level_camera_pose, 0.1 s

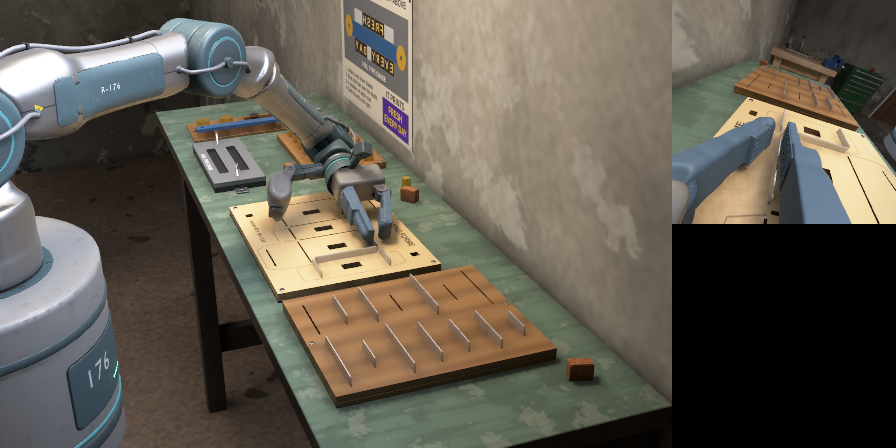R 36 631 1326, 29 30 -91, -95 -4 -31, 13. Base. Camera 651, -1 42 91, 100 3 0
R509658582529530409405496469013 B500500500

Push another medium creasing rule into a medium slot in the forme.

R509654581
